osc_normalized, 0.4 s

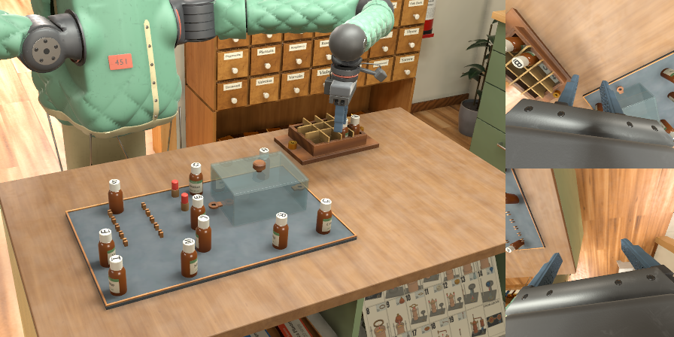R 599 -620 283, 0 0 -100, 0 -100 0, 110. L 709 294 155, 2 1 -100, 62 -78 1, 40. Base. Camera 1794 -728 861, -71 50 -50, 56 83 4

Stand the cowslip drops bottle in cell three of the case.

[-0.004, 0.001, 0.003, 0.000, 0.000, 0.000, -1.00, 0.417, -0.433, -0.002, -0.007, 0.006, 0.000, 0.27, 0.000, 0.000, 0.000]
